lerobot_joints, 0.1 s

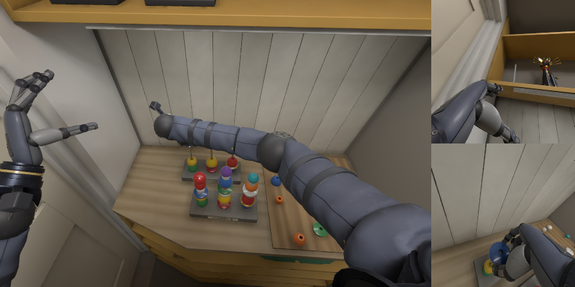R joints 66 5 -79 61 25 -92 126, 673 -52 229, 27 13 -96, 43 -90 0, 31, tips 15 15 124, 15 77 125, 7 45 63, -10 43 56, -22 42 51. L joints 4 34 -4 132 -11 -10 89, 517 183 554, 72 -69 -3, -41 -39 -82, 96, tips 15 12 123, 21 -106 124, 4 -106 125, -13 -107 122, -28 -104 102. Torso joints 896. Camera 127 -20 787, 66 -17 -73, -25 -97 0
{"right_j1.pos": 65.6, "right_j2.pos": 4.5, "right_j3.pos": -79.2, "right_j4.pos": 61.1, "right_j5.pos": 24.8, "right_j6.pos": -92.1, "right_j7.pos": 126.4, "right_grip.pos": 32, "right_thumb_x.pos": 15.0, "right_thumb_y.pos": 14.8, "right_thumb_z.pos": 124.2, "right_index_x.pos": 15.3, "right_index_y.pos": 76.5, "right_index_z.pos": 125.3, "right_middle_x.pos": 6.6, "right_middle_y.pos": 45.2, "right_middle_z.pos": 62.9, "right_ring_x.pos": -10.5, "right_ring_y.pos": 43.1, "right_ring_z.pos": 55.7, "right_little_x.pos": -22.2, "right_little_y.pos": 41.5, "right_little_z.pos": 50.9, "left_j1.pos": 3.6, "left_j2.pos": 33.7, "left_j3.pos": -4.4, "left_j4.pos": 131.6, "left_j5.pos": -11.1, "left_j6.pos": -10.2, "left_j7.pos": 88.5, "left_grip.pos": 100, "left_thumb_x.pos": 15.1, "left_thumb_y.pos": 12.0, "left_thumb_z.pos": 123.1, "left_index_x.pos": 21.1, "left_index_y.pos": -105.7, "left_index_z.pos": 124.2, "left_middle_x.pos": 4.0, "left_middle_y.pos": -106.2, "left_middle_z.pos": 125.3, "left_ring_x.pos": -12.5, "left_ring_y.pos": -106.9, "left_ring_z.pos": 121.5, "left_little_x.pos": -28.1, "left_little_y.pos": -104.4, "left_little_z.pos": 102.2, "t1.pos": 896.3}

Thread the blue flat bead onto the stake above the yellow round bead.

{"right_j1.pos": 64.9, "right_j2.pos": 4.3, "right_j3.pos": -79.4, "right_j4.pos": 60.2, "right_j5.pos": 24.3, "right_j6.pos": -91.1, "right_j7.pos": 126.5, "right_grip.pos": 17, "right_thumb_x.pos": 16.5, "right_thumb_y.pos": 33.9, "right_thumb_z.pos": 121.2, "right_index_x.pos": 17.1, "right_index_y.pos": 58.5, "right_index_z.pos": 121.5, "right_middle_x.pos": 6.6, "right_middle_y.pos": 45.2, "right_middle_z.pos": 63.0, "right_ring_x.pos": -10.7, "right_ring_y.pos": 43.4, "right_ring_z.pos": 55.3, "right_little_x.pos": -21.5, "right_little_y.pos": 41.6, "right_little_z.pos": 51.6, "left_j1.pos": 3.6, "left_j2.pos": 33.7, "left_j3.pos": -4.4, "left_j4.pos": 131.6, "left_j5.pos": -11.1, "left_j6.pos": -10.2, "left_j7.pos": 88.5, "left_grip.pos": 100, "left_thumb_x.pos": 15.1, "left_thumb_y.pos": 12.0, "left_thumb_z.pos": 123.1, "left_index_x.pos": 21.1, "left_index_y.pos": -105.7, "left_index_z.pos": 124.2, "left_middle_x.pos": 4.0, "left_middle_y.pos": -106.2, "left_middle_z.pos": 125.3, "left_ring_x.pos": -12.5, "left_ring_y.pos": -106.9, "left_ring_z.pos": 121.5, "left_little_x.pos": -28.1, "left_little_y.pos": -104.4, "left_little_z.pos": 102.2, "t1.pos": 896.3}
